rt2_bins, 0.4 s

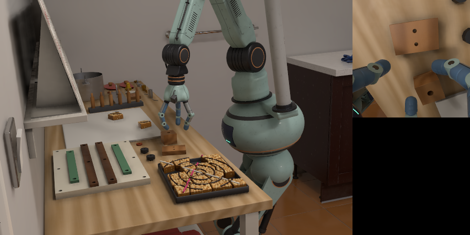R 304 183 940, 5 1 -100, 69 -72 3, 61, tips 0 -39 147, 33 19 147, -33 19 147. Base. Camera 566 1704 1418, -16 -95 -28, -98 19 -6

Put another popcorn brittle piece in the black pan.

0 156 47 127 129 131 89 145 128 128 128 128 128 128 128 128 128 128 128 128
